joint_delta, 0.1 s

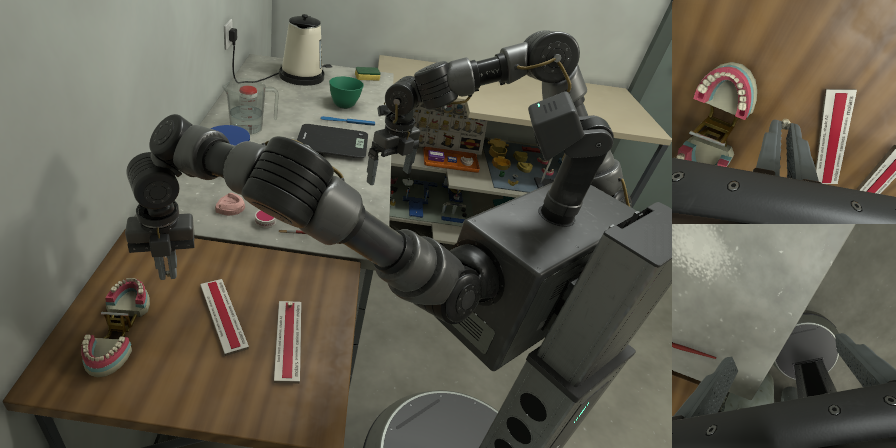R joints 150 -14 -130 90 -28 57 -155, 452 60 121, 0 0 -100, 0 -100 0, 110. L joints -19 135 -6 81 -66 46 74, 412 646 90, 0 -1 -100, -39 -92 1, 8. Torso joints 569. Base. Camera -297 838 774, 61 -51 -61, -58 -81 10

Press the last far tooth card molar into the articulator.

R500501500501500500500500 L443510456399531551387497 B500500500
